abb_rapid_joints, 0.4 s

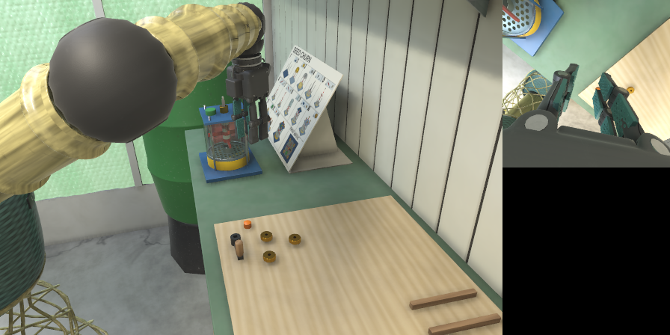R joints 125 36 69 103 -63 -84 40, 705 -93 197, 1 1 -100, 36 -93 -1, 35. Torso joints 526. Base. Camera 445 -900 555, 26 84 -47, 94 -33 -6
MoveAbsJ [124.7,35.8,69.0,103.0,-63.0,-84.3,39.6], vmax, fine, tool0;
g_MoveTo 35.4;
Set_torso [525.9];
Set_base [0.0,0.0,0.0];

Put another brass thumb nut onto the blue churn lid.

MoveAbsJ [120.2,46.3,69.5,109.6,-69.8,-85.0,2.7], vmax, fine, tool0;
Set_base [-0.1,0.0,0.0];
